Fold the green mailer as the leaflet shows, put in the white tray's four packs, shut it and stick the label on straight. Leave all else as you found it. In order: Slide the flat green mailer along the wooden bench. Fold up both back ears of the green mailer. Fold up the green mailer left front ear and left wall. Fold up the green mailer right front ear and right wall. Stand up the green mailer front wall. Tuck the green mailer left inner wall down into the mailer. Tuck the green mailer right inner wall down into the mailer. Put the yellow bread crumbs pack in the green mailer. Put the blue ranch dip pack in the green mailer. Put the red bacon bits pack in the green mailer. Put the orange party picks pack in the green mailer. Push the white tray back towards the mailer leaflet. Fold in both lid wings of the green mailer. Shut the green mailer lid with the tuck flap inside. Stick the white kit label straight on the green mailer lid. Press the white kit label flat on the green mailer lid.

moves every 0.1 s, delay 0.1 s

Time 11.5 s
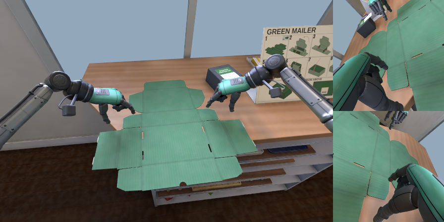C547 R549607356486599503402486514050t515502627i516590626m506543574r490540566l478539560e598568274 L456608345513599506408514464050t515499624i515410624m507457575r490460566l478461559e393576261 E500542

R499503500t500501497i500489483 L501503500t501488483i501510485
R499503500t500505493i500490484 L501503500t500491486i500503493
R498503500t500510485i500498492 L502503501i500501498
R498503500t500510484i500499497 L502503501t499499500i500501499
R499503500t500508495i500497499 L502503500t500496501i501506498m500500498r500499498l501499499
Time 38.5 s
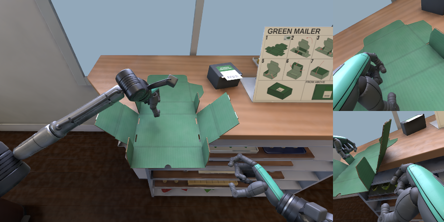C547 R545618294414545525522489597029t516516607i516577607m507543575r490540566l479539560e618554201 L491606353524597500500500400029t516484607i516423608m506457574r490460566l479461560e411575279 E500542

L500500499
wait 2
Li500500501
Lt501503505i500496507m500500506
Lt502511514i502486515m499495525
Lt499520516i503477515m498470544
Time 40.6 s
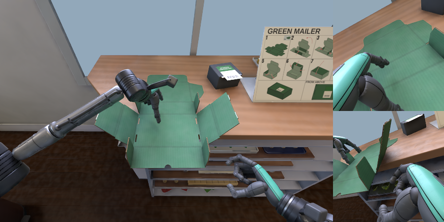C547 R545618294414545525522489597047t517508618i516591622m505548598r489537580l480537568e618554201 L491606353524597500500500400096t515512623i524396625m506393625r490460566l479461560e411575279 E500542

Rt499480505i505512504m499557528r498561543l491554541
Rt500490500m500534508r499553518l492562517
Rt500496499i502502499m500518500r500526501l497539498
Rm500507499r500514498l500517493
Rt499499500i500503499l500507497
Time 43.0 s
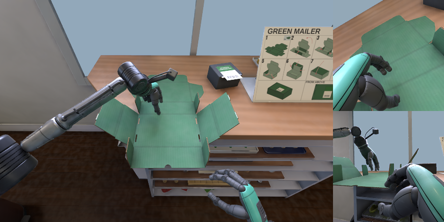C547 R531617285428542556511428568034t515522625i521571625m504572625r488572622l473575609e598571184 L490607357523597492500491400054t515486625i523416626m506418625r490460565l479461559e415574283 E500542

R484499497516500492500t500505499i500496500m500497500 L500501503t501479497i500509499m500509498r500499498l500500498
R483499499517500493500t500502500i500499500m500499500l500499500 L500501504498500500500t500499500i500501500m500501500r500500501l500500501
R483500500517500493500t500505499i500497499l500499500 L499500504498500500500t500509501m500498501
R482500502516500492500t500499500i500502500 L499500504498500501500
R482500503516500492500i500502500 L500500504498501501500
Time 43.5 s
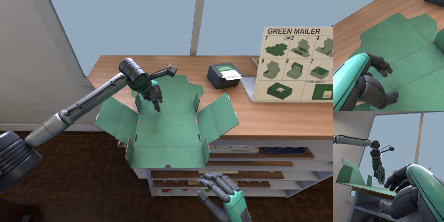C547 R522617285434534567500411545029t515525624i521568625m504570625r488571622l472573609e592578184 L490607359522597488500487401044t515480624i523421626m506421625r490460566l479461559e417573284 E500542

R482500504516500492500 L500500504497501500500
R482501506516500492500 L499500504497500500500
R482502506515499493500 L499500503
R489501504509499496500 L500500502
hold
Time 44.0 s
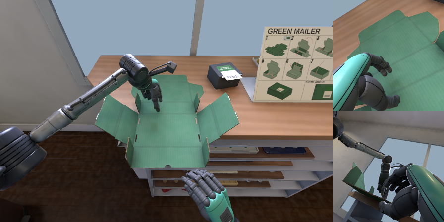C547 R512617288439522576486402517031t515524624i521570625m504570625r488571622l472572609e584587189 L490608361521596483500483401051t515486625i523420626m506420625r490460566l479461560e419571286 E500542

R500500500500500500500
hold
R500500501 L500501500
R497500511 L499509500
R494500521 L499516500
R492499526 L500515500
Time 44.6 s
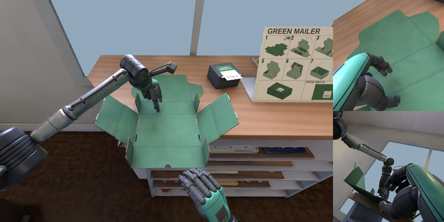C547 R511617292439520576485402514031t515524624i521570625m504570625r488571622l472572609e583591193 L489610361521596483500483401051t515486625i523420626m506420625r490460566l479461560e419573285 E500542

R492499526 L501511500499500500500
R492500526 L500509500
R493500524 L500510499
R496500515
Lm500497502
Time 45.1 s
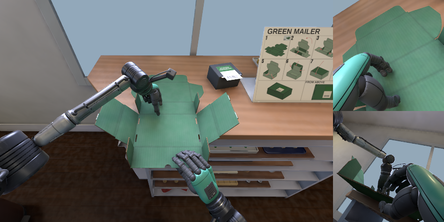C547 R506617305438520576485402514031t515524624i521570625m504570625r488571622l472572609e579597202 L490614362521597484500484401050t515486625i523420626m506422623r490460566l479461560e420574285 E500542

R500500501 L500508497m500496503
Lm500495503
Rt500502500i500498500m500498500r500497500l500497500
Rt500504500i500496500m500495500r500494500l500495500 Lm500494504
Ri500496500l500495500
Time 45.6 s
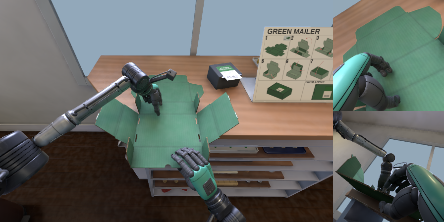C547 R506617306439520576485402514029t515525624i521569625m504569625r488569622l472570609e579597202 L490614362521597485500484401051t515486625i523420626m506422624r490460566l479461560e419574285 E500542

Rt500503500i500496500m500495500r500494500l500495500 Lm500493504
Rt500503500i500496500m500495500r500494500l500495500
Rt500503500i500496500m500495500r500494500l500495500 Lm499492504
Rt500503500i500496500m500495500r500494500l500495500
Rt500503500i500496500m500495500r500494500l500495500 Lm500491503
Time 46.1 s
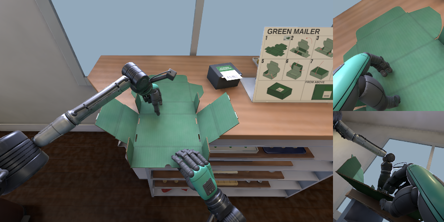C547 R506617306439520576485402514017t515530624i521562625m504561625r488559622l472562609e579597202 L490613362521597485500485401051t515486625i523420626m506422625r490460566l479461560e419574285 E500542

Rt500504500i500496500m500495500r500494500l500495500
Rt500504500i500495500m500495500r500494500l500494500 Lm500490503
Rt500504500i500495500m500495500l501495500
Rt500504500i500495500m500495500 Lm500490503
Rt500504500i500495500 Lm500489503
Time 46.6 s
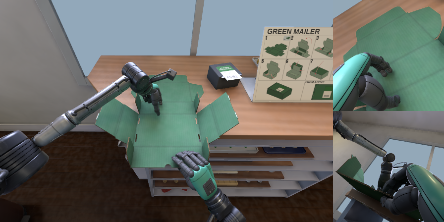C547 R506617306439520576485402514006t515534624i521556625m504553625r488551622l472554609e579597202 L490613362521597485500485401051t515486625i523420626m506422625r490460566l479461560e419574285 E500542

Rt500504499i500498499m500499499r500498499l500497500
Rt501514495i500494497m500497498r500497499
Rt502524490i499490495m500494496 Lm500488503
Rt503526488i499488494m501492496r501496498
Ri499487495m501491496r501495498l500499500
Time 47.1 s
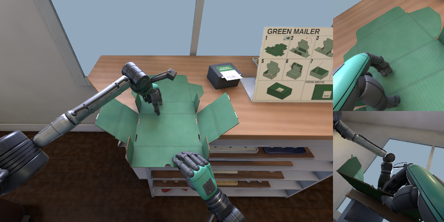C547 R506616306439520576485402514000t515538624i520552624m504552625r487550622l472551609e579597202 L490613362521597485500485401051t515487625i523420626m506421625r490460566l479461560e419574285 E500542

Lm500487503
Ri500487494l500499500 Lm500487503
Lm501487502
Lm501486502
hold
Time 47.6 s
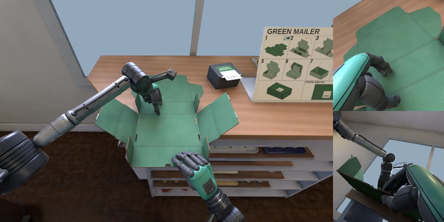C547 R506616306439520576485402514000t516538624i523551625m504551625r487549622l472550609e579597202 L490613362521597485500485401051t515487625i523420626m506421625r490460566l479461560e419574285 E500542

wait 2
Lm500486503
R499500501499500500500
R499498501494500500500 Lm500485503
R500495502489500500500
R500492503485500500500
R499490504483500500500
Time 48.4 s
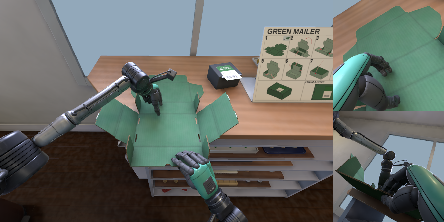C547 R506616306439526575485403521000t516538624i523551624m504551625r487549622l472549609e581596201 L490613362521597485500485401051t515487625i523420626m506420625r490460566l479461560e419574285 E500542

R499490505481500500500t502526488i497489495r501495497
R499491506481500500500
R499492508481500500500 Lm501485504
R500492509481500500500
R500493510481500500500t503528488i497491496r501496498
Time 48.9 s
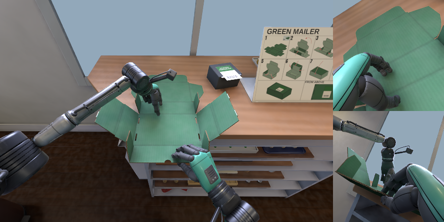C547 R506611308438551560485417554000t516536624i523549624m504550625r487550621l472549609e588591200 L489613362521597485500485401052t515487625i523420626m506420625r490460566l479461560e419574286 E500542

R500494511481500499500 Lm501485503
R500495512480500499500
R500495513480501500500
R500495514481501500500
R500496514483501499500
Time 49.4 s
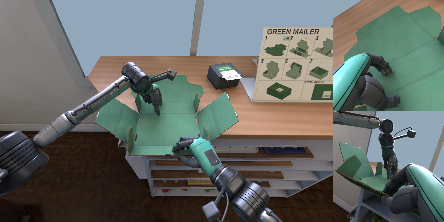C547 R506608310438567541485439577000t516537624i520550624m504550625r487550621l472549609e592591206 L489613362520597485500485401052t515487625i523420626m506419626r490460566l479461560e419574286 E500542

R500498510489500499500 Lm500486502
R501500507495500500500
hold
L500511500
R500500506i500492496
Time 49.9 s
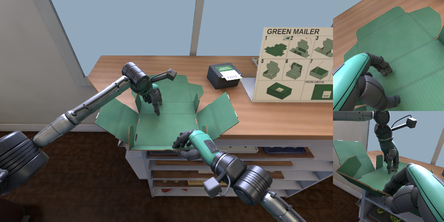C547 R506606312438573529485453587000t516537624i520550624m504550625r487549621l472549609e594592213 L490613362521597485500485401052t515487625i523420626m506420625r490460566l479461560e419574286 E500542

R500491510494501500500e503502516 L500510501494502500500
R501481514488501500500e504503529 L499509502490504501500
R501477516485501499500 L499509503489506501500
R501476517485501499500 L499509502488506501500
R500477519485501500500 L499509502487505501500
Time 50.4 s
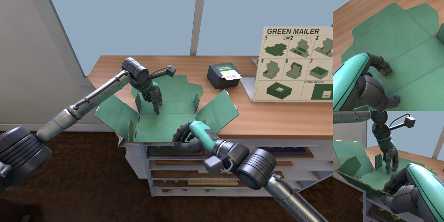C547 R506598315439577516485468594000t516537624i521550624m504550625r488549621l472549609e595593227 L489612362518595475494476403052t515487625i523420626m506419625r490460566l479461560e423571289 E500542

R501478521485500500500 L499509502487505501500
R501478522485500500500 L499509502486506500500
R501478524485501500500 L499509502486506500500
R501480526484501500500 L499509500489505499500
R501482528484501500500 L499509499492504499500
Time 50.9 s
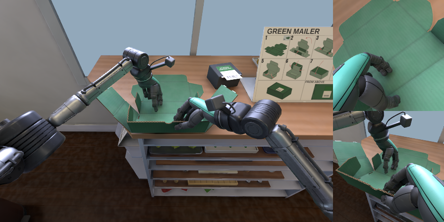C547 R506586323438578494485496599000t516538624i521551624m504550625r488549621l472549609e590592250 L488611363514589456486458411052t515487625i523420626m506419625r490460566l479461560e431565294 E500542

R501482530484501499500 L499509498493503498500
R501483528485501499500 L499509498493503498500
R501489519491501500500 Lm501487503
Rt501526488i498489495m500492495 L500510497496501500500
hold
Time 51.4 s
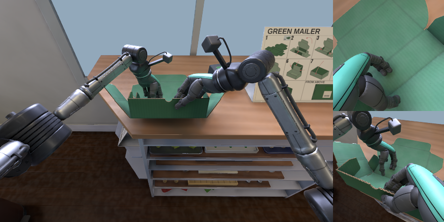C547 R506578332438575476485519597000t516538624i521551624m504550625r488548621l472549609e585587266 L488611363514586450481453414052t515487625i523420626m506420625r490460566l479461560e433564294 E500542

R501501504500500500500
hold
Ri501490496 L501510497
Lm500487503
R501501503 L500510496 B501500499
R500501502 L499510495 B502501497
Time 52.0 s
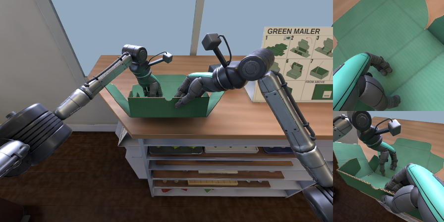C547 R506578332438575476485519597000t516539624i521552624m503550625r488549621l472549609e585587266 L488611364514586450481453414052t515487625i523420626m506419625r490460566l479461560e433564295 E500542

R500501501500499500500 L497510493496499500500 B503502496
R499501500 L496510492m500487503 B504502494
R498501499500499499500 L495510490497499500500 B506503493
R498501498500499499500 L495510489497498500500 B507504491
R497501497500498500500 L494510488496498500500 B508504490
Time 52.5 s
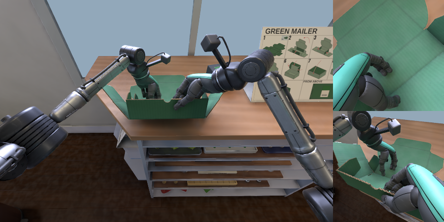C547 R505578330439575475483519597000t516538624i521552624m503550625r488549621l472549609e584588266 L486611361515586451483453413052t515487625i523420626m506419626r490460566l479461560e428566294 E500542

R496502495500498500500 L492510486496498500500 B509505488
R497502494500497500500 L492510485497498500500m500488502e485507492 B510506487
R496501493499497500500 L491510484497497500500e484507491 B511506486
R495501493499497500500t501526488i499489495m502491494 L491510483496497500500e485508490 B512506485
R495501492500497500500 L491510482496497501500m500489502 B513506483
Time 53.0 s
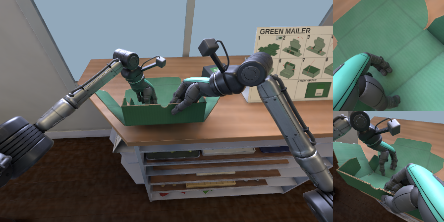C547 R503578325440575472479519596000t516538624i521552624m503550625r488549621l472549609e585588265 L483611356518586451486453413052t515487625i523420626m507419625r490460566l479461560e422568290 E500542

R495501491500497500500 L490510481496496501500 B514507483
R495501491500497500500 L490510480497496500500 B514507482
R495501490500496499500 L490510480497497500500 B514508482
R495501489500496499500 L490509480496497500500m499489503 B514508481
R495501489500496500500 L490509479496496500500 B515508481
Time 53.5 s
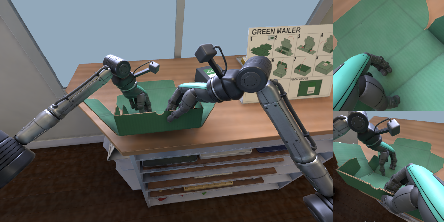C547 R500578318442575468472519594000t516538624i521551624m504550624r488549621l472549609e585589263 L478611347521586453492453412052t515487625i523420626m507419625r490460566l479461560e413572283 E500542

R495501490500496500500 L490510479496496500500m498489503 B515507481
R495501490500497500500 L491510479496496500500 B515507482
R495502489500497500500m500491496 L491509479497496501500 B514507482
R496502489499496500500 L491510479497497501500 B514507482
R496501490500496500500 L492510480496497500500 B514507483
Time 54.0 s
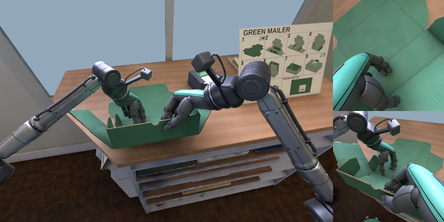C547 R497578309445575464465519592000t516538624i521551624m503550625r488549621l472549609e585590261 L473611337524586455499453412052t515487625i523420626m507420625r490460566l479461560e403574276 E500542

R496501491500497500500 L492509481496497500500 B513507484
R497501492500497500500m502491494r501498499 L493509481496497500500 B512507484
R497501492500497500500 L493509482496497500500 B511506485
R497501493500498500500 L494509483496497500500 B511506486
R498500494500498500500 L495510484497497500500 B510505488
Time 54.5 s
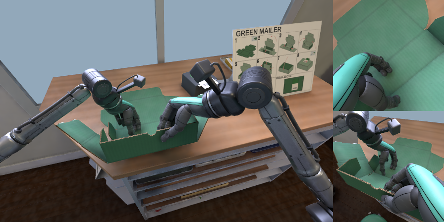C547 R496578303447575460459519589000t516538624i521551624m502550624r488549621l472549609e585591260 L470611328527585455504453412052t515487625i523420626m507420625r490460566l479461560e397574270 E500542

R498500495500498500500 L495510486497497500500m498488503 B509504489
R498501496500498500500 L495509487 B507504490
R499501497 L496509488496499501500m498486503e494498494 B506504492
R499501498500499499500 L497509490496499501500m498486502 B505503494
R498501500t500526488m503490494r500499499 L497509492496499500500m497486502 B504502495
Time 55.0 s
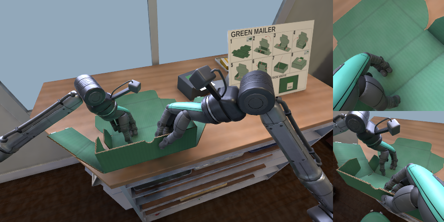C547 R495578299448575458456519588000t516538624i521551624m502550624r488549621l472549609e585591259 L468611323529585457507453412051t515487625i523420626m507421625r490460566l479461560e394573266 E500542

R499501502 L497509494
R499501503500500500500 L498509495497499500500
Lm498485502
hold
hold
